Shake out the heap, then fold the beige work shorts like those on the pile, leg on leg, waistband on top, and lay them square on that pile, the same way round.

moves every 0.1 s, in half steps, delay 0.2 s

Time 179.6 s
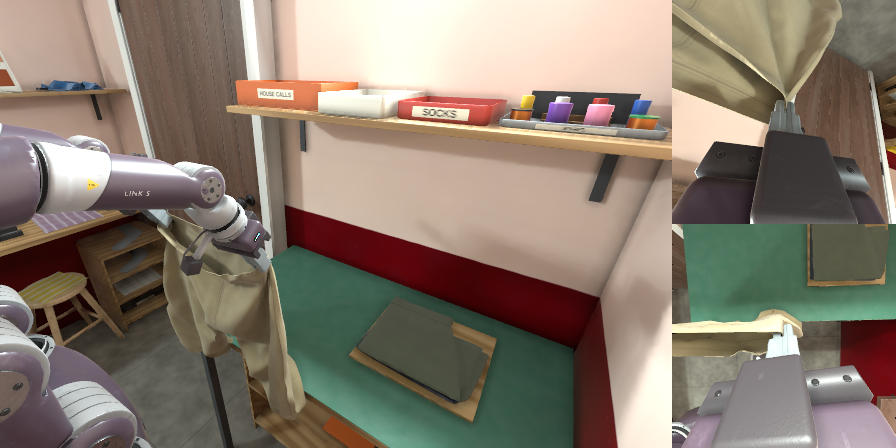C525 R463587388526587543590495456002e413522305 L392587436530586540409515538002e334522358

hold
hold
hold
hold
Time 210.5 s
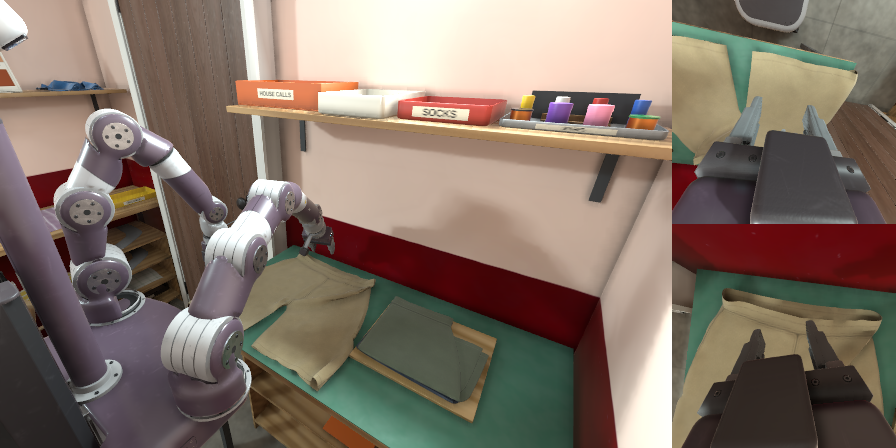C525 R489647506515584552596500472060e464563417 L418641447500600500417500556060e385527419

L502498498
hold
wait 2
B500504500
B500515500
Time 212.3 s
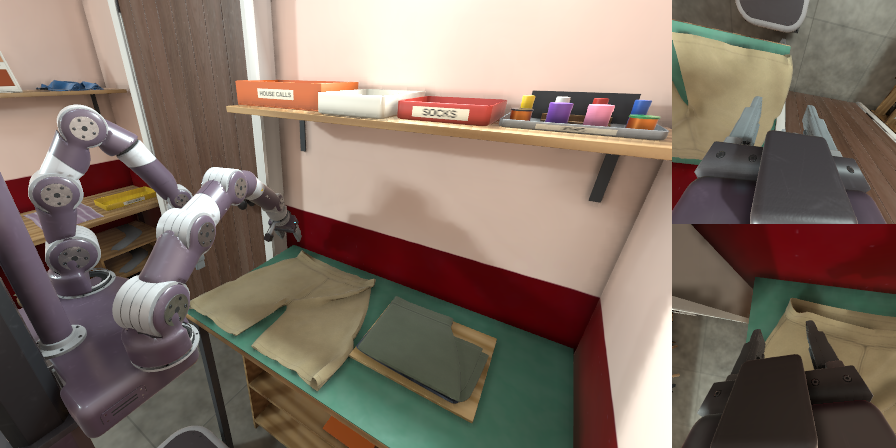C525 R457647529516584552596500472060e432563440 L385641470500600500417500556060e353527442

hold
hold
hold
hold
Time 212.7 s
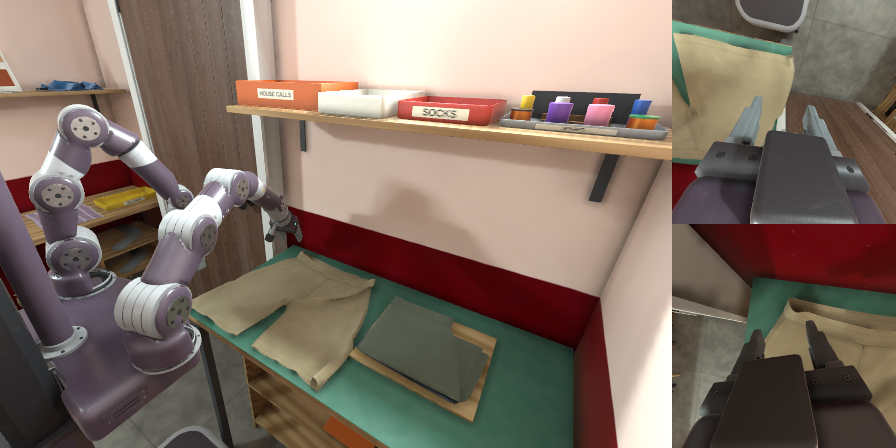C525 R457647528515584552596500472060e432563440 L386640469500600500417500556060e353527442

R502506502 L498510496
R501512508502500500500 L496524496
R503518510 L495532494
R503520512504500500500 L495536492
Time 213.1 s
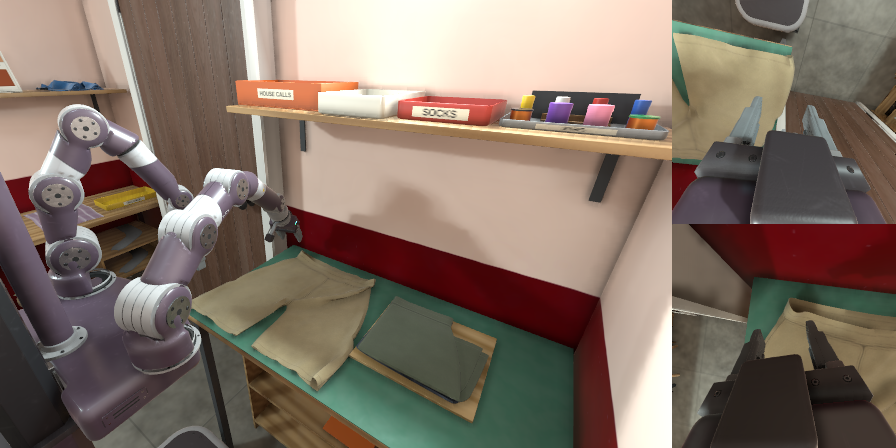C525 R457648528515584552596500472060e432564440 L386641469500600500417500556060e354527443

R505522514 L493540493
R503526514504500498500 L493546491
R506528516504500498500 L493550491
R506530516504500500500 L493552491
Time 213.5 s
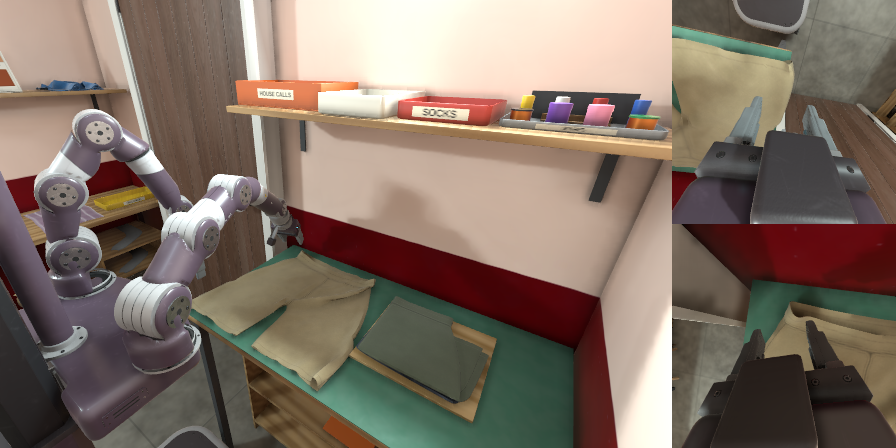C525 R458653531516583554596500472060e432569442 L385649468500600500417500556060e359531446

R506530516504500500500 L493550493
R504528516504500500500 L493548493
R503524514504500500500 L493542493
R503520512504500498500 L493536493
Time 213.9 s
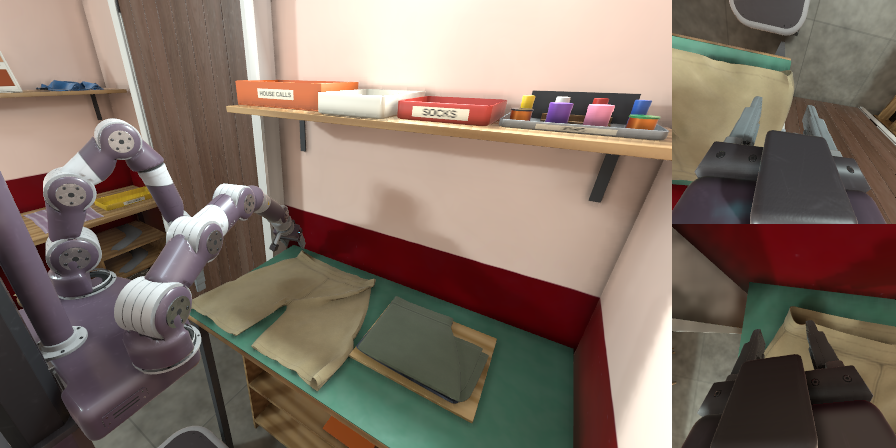C525 R459658535516582555596500472060e433576445 L384659467500600500417500556060e366537452

R503518510 L493532493
R503514508502500500500 L495526494
R502506504 L498514496
R500500500502500500500
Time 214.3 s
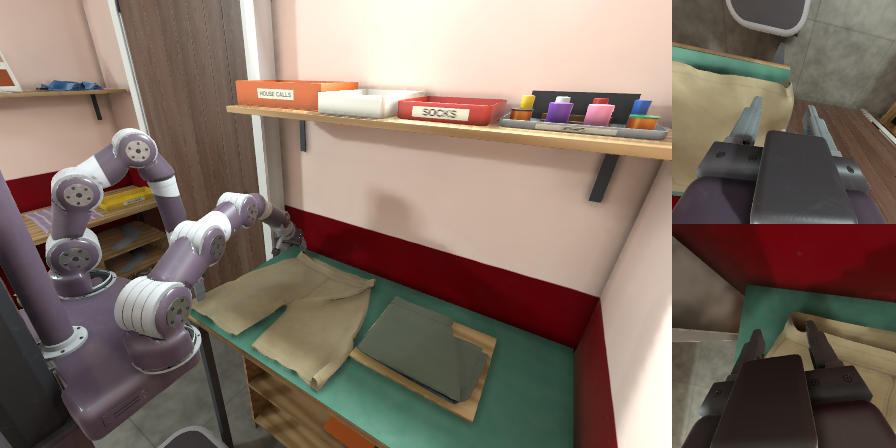C525 R460665538517580557596500472060e434582447 L382669465500600500417500556060e371543456

hold
hold
L500500498
L500504498
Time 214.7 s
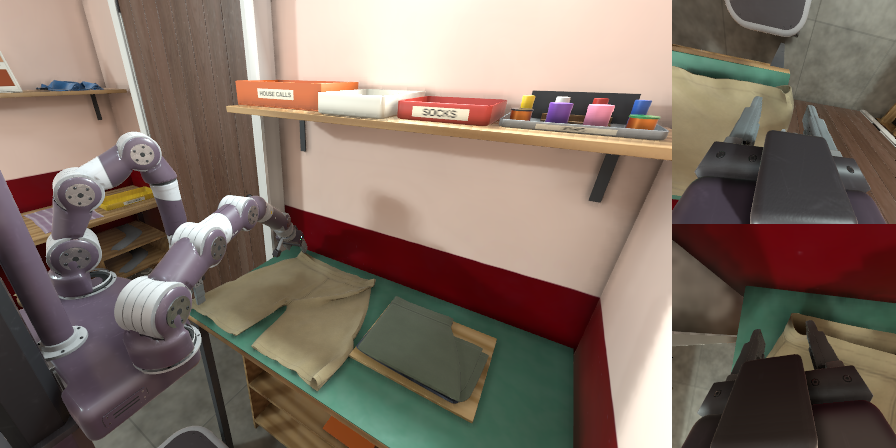C525 R461666539517580558596500472060e434584447 L382671465500600500417500556060e372545457

L502508498
L502510498
L500510496
L500510496
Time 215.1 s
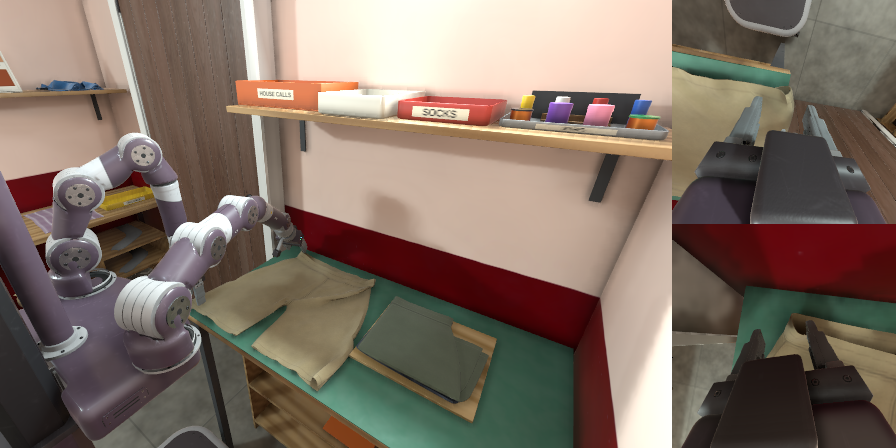C525 R461666539517580558596500472060e434584447 L382672465500600500417500556060e373546457

L500510498
L500510498
L500510498
L500510498
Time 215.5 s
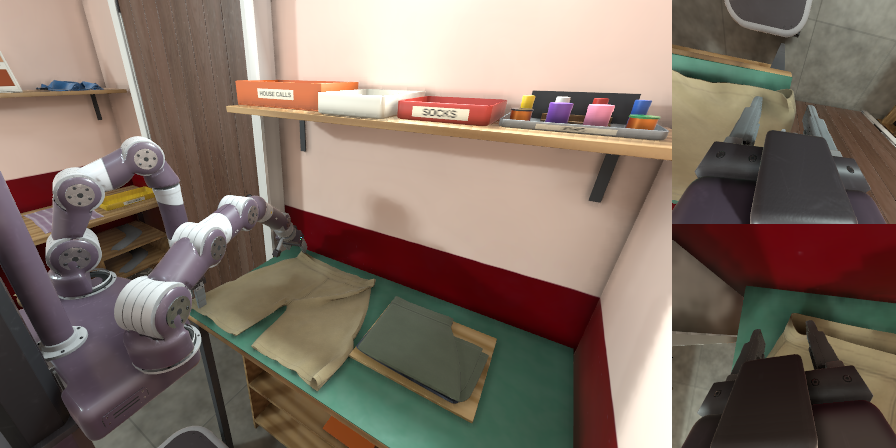C525 R461666539517580558596500472060e434584447 L382675465500600500417500556060e373548458

L500510500
L500498498
hold
hold
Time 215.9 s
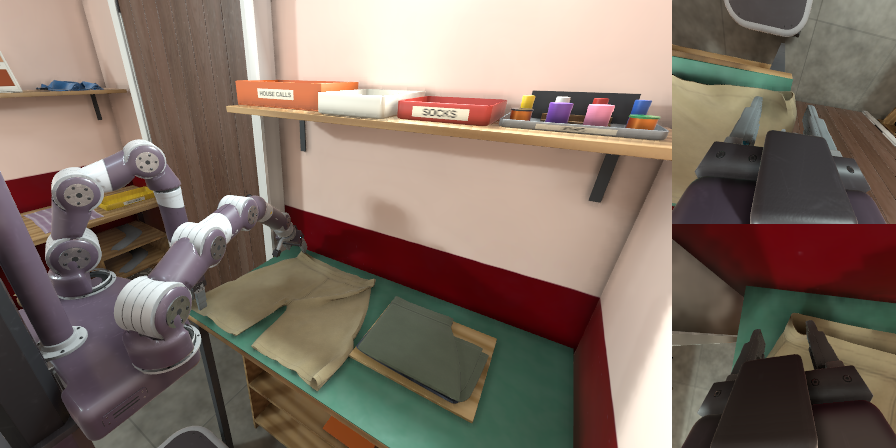C525 R460666539517580558596500472060e434584447 L382677465500600500417500556060e374550458

hold
L500500500
hold
hold
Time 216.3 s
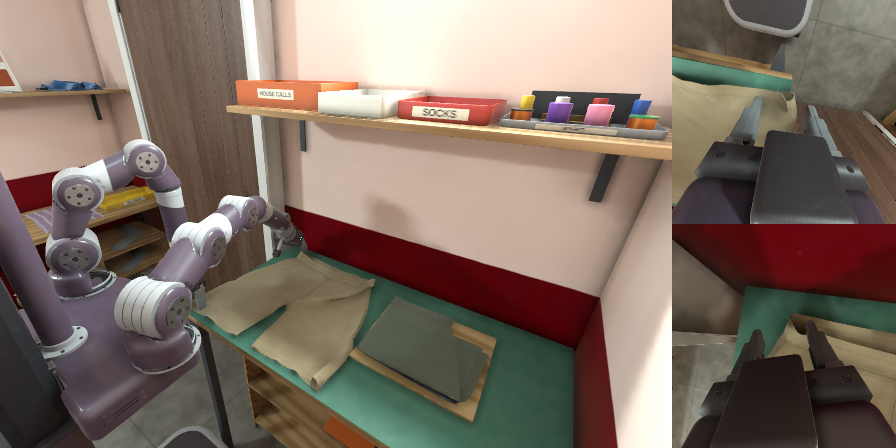C525 R461666539517580558596500472060e434584447 L382677465500600500417500556060e374550458

hold
L500500500500500500490
hold
L502500498500500500485
L504500498
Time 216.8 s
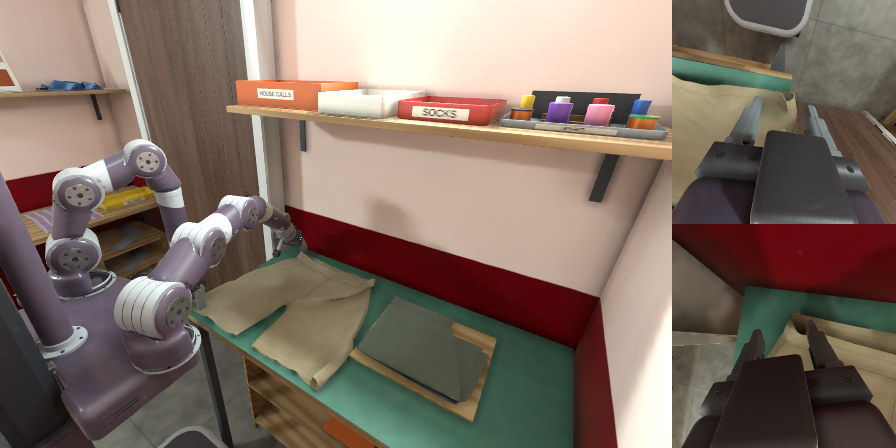C525 R461666539517580558596500472060e434584447 L382677465500600500417500556055e374550458

L504500498500500502490
L504500496
L504502496500500500490
L504502496
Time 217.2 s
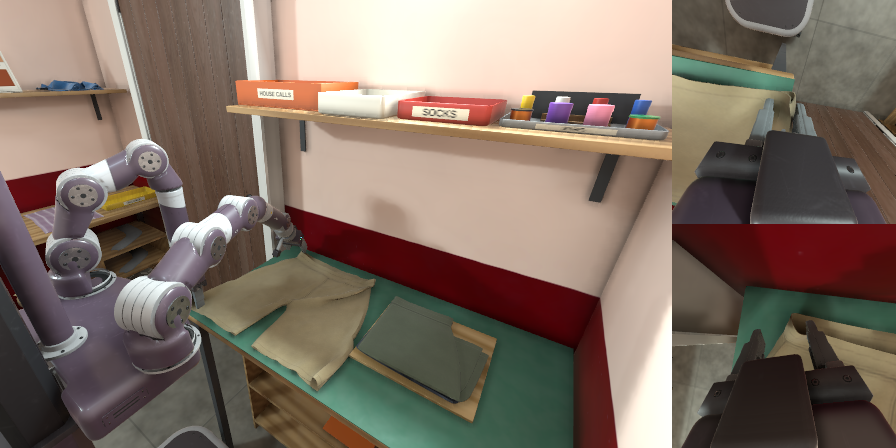C525 R461666539517580558596500472060e434584447 L383677465500600500417500556030e375550458

L504502496500500500490
L506502495
L506502495500500500495
L505502493500500500495
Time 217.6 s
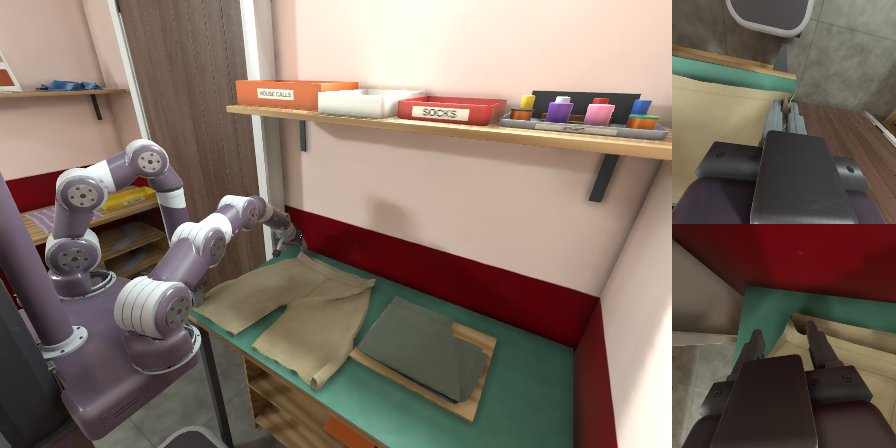C525 R460666539517580558596500472060e434584447 L383677464500600500417500556010e376550458

L503504494
hold
L502504496
hold
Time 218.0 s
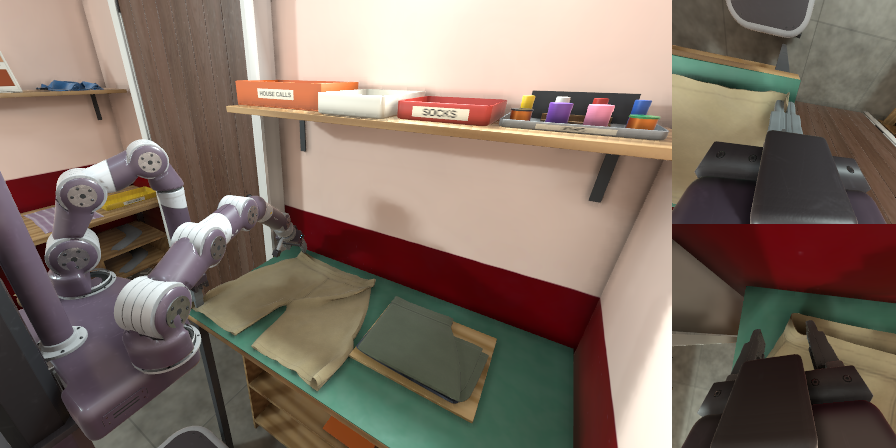C525 R460666539517580558596500472060e434584447 L384677464500600500417500556003e376550457

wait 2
R502502498
R502506498
R502508498
R502508498
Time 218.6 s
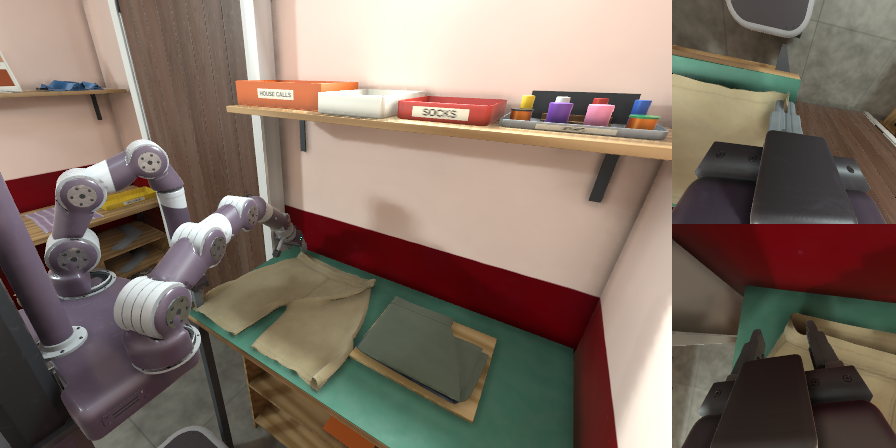C525 R461666539517580558596500472060e434584447 L384677464500600500417500556003e376550457

R504510498
R504510498
R502508498
R502510498
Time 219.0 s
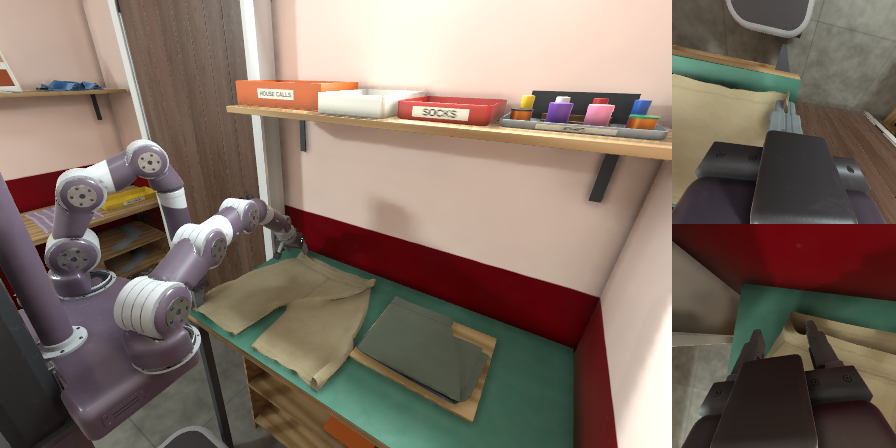C525 R461669539517580558596500472060e434586448 L384677464500600500417500556003e376550457

R502510498
R502510498
R500508498
R500510498
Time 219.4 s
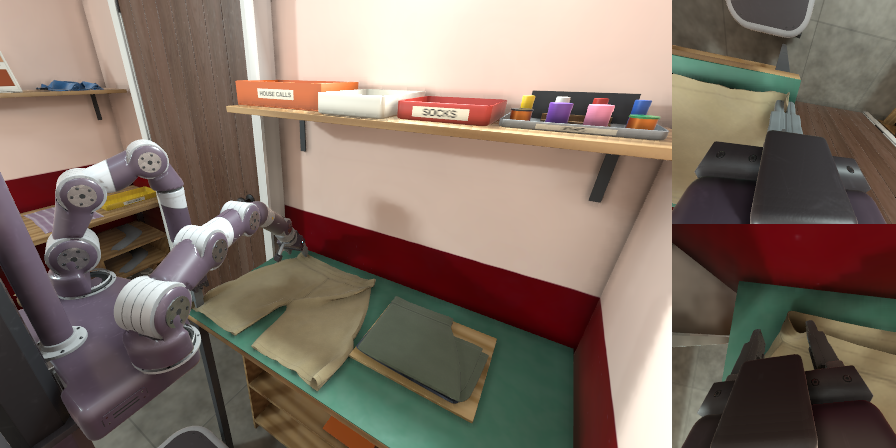C525 R461671539517580558596500472060e435588448 L384677464500600500417500556003e376550457

R500510498
R500510498
R500508498
R500510498
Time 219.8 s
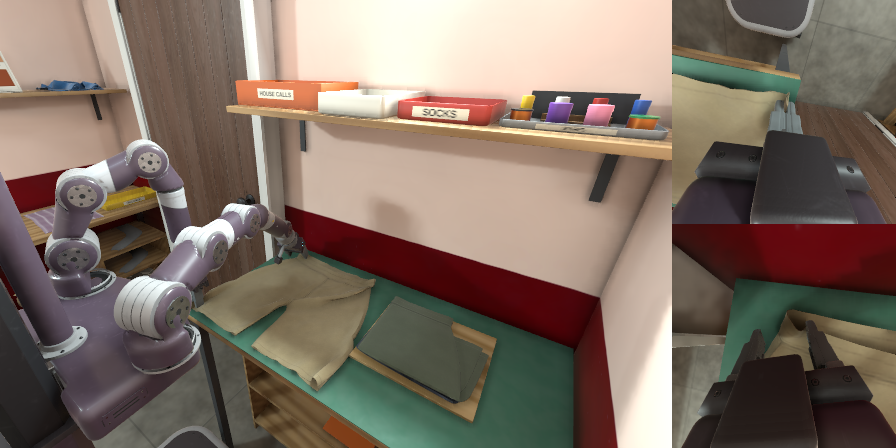C525 R461674539517580558596500472060e435590448 L384677464500600500417500556003e376550457

R500510498
R500510498
R500510496
R500498498 L500498498
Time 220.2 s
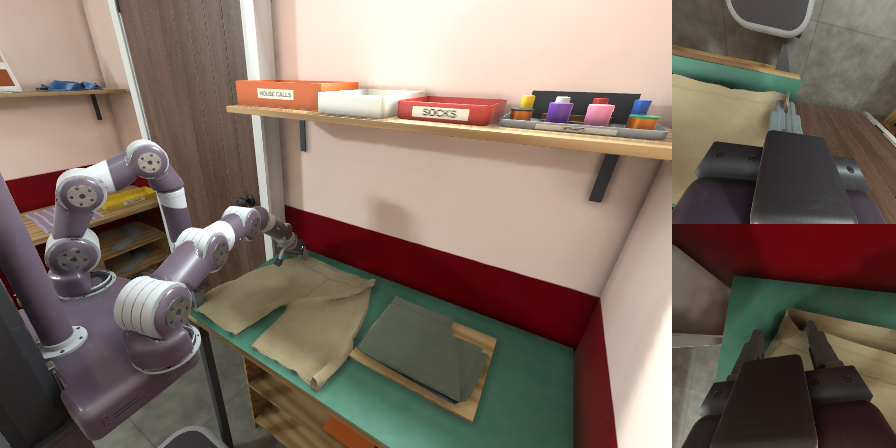C525 R461676539517580558596500472060e435592448 L384677464500600500417500556003e376550457

hold
hold
hold
hold
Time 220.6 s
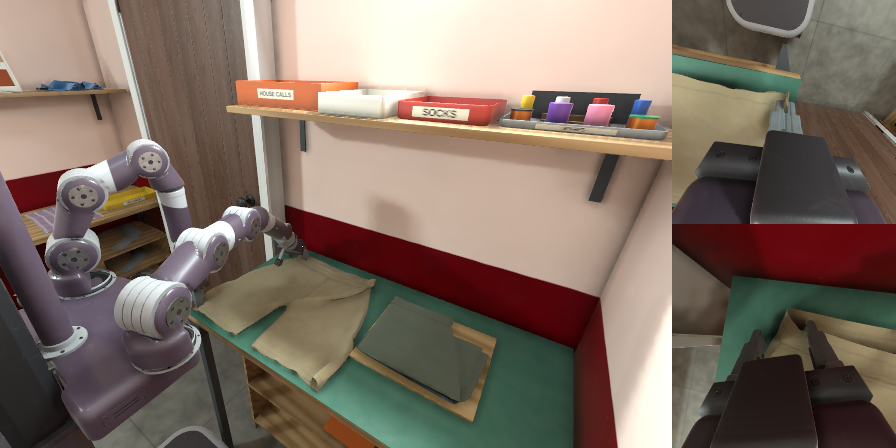C525 R462676539517580558596500472060e435592448 L385677464500600500417500556003e376550457

hold
R500500496 L500500498
hold
R500502498500500500490
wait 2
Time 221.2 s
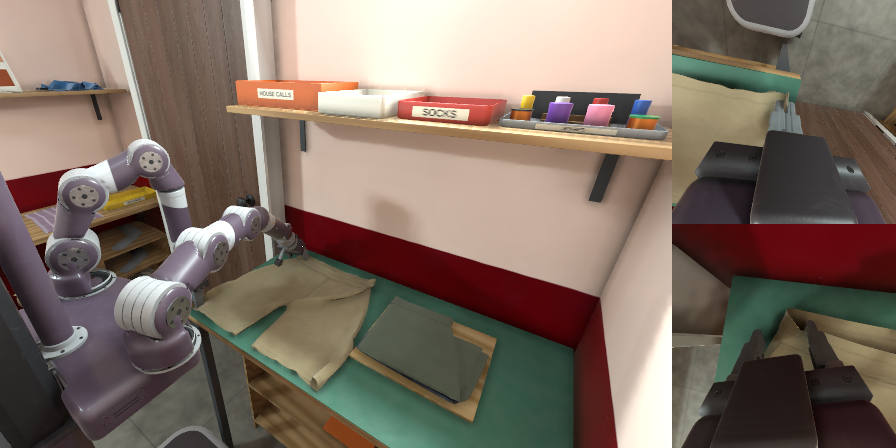C525 R462676539517580558596500472060e435592448 L385677464500600500417500556003e377550458

hold
hold
R498504496
hold
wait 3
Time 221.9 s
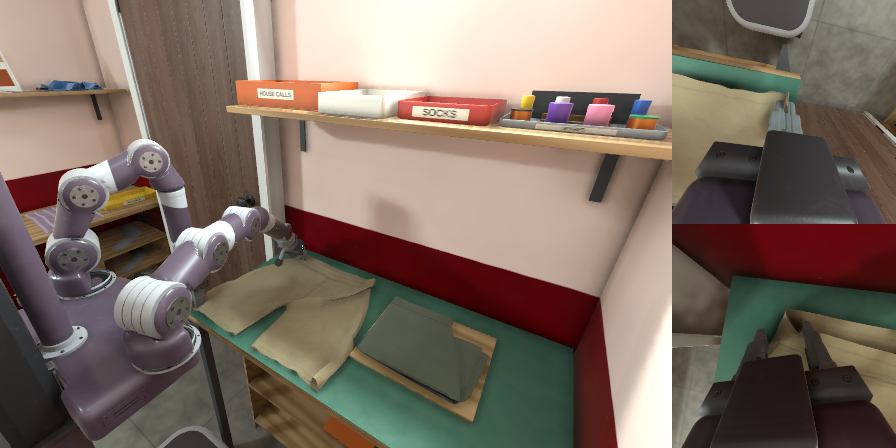C525 R462676539517580558596499472051e435592448 L385677464500600500417500556003e377550458

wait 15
R498506498
hold
R498504496
hold
hold
hold
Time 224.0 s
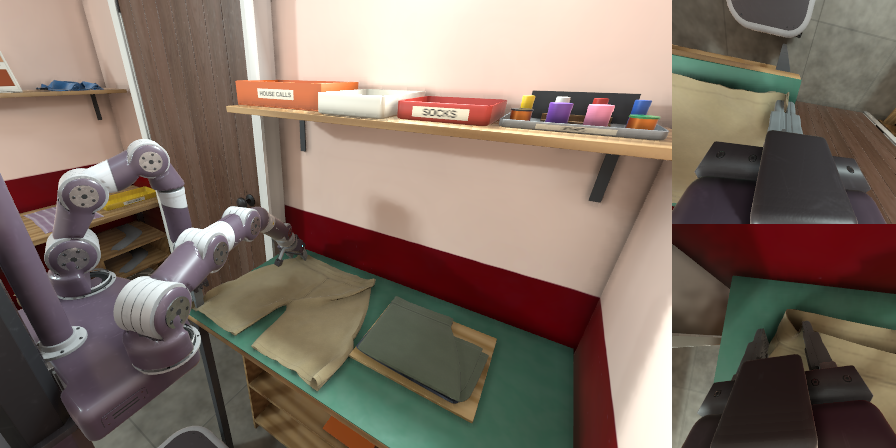C525 R462676539518580558596499472051e435592448 L385677464500600500417500556003e377550458

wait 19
R498504496500500502490
hold
R498504498
R498504498498500502497
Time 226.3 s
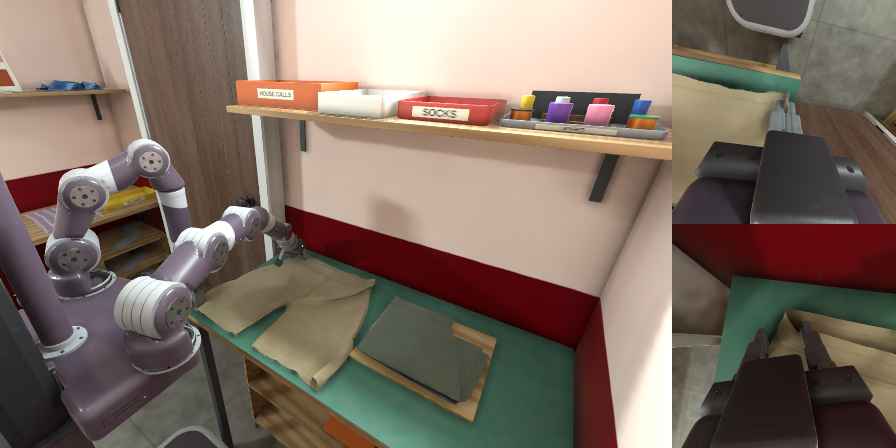C525 R462676539517579558596500472041e435592448 L385677464500600500417500556003e377550458

hold
hold
R498504498500500500490
R498504498500500500490
